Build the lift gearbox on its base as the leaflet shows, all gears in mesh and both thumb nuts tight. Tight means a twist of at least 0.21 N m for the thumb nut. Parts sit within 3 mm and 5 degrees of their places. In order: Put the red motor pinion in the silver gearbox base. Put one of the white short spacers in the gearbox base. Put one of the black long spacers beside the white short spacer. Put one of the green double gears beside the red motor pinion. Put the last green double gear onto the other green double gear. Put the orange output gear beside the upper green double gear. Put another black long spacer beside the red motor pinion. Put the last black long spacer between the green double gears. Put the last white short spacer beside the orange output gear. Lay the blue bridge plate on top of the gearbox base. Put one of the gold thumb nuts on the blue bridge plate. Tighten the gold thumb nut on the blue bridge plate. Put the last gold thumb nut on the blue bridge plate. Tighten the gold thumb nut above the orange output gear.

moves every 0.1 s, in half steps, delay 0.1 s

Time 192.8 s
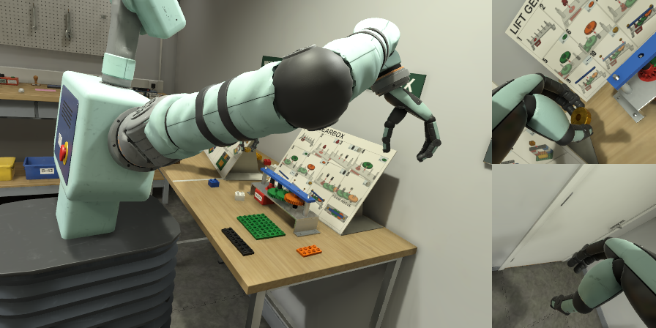C517 R581529399500600499590500457046t513510605i520568606m505569606e521503347 L516574537499600500413499451021t513479604i520446605m505446605e436565553

L566518467
L548522484499502498500
L529520495
L512510501
L501502502
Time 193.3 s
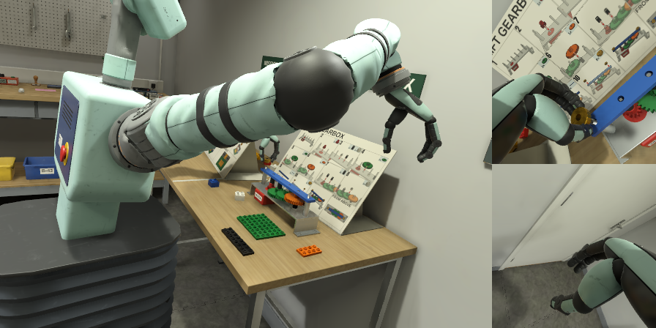C517 R581529399500600500590500457046t513510605i520568606m505569606e521503347 L532579529499600500412499452021t513479604i520446605m505446605e450566545

hold
hold
hold
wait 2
L495496503
hold
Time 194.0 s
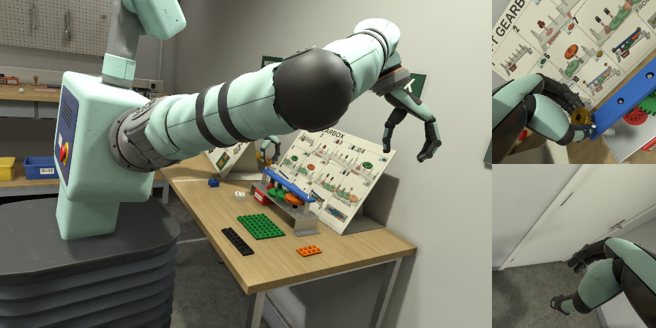C517 R581529399500600500590500457046t513510605i520568606m505569606e521503347 L533580529499600500412499453021t513479604i520446605m505446605e450566544

hold
hold
L496500500
L492502497501500497500
L492504497
L495504498
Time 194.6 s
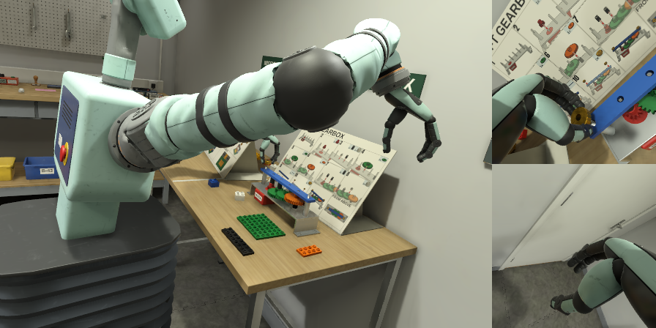C517 R581529399500600500590500457046t513510605i520568606m505569606e521503347 L532580529500600500412500452021t513479604i520446605m505446605e449567545

L497506499
L498506501
L496506502
L496506500
L497504499500508500500
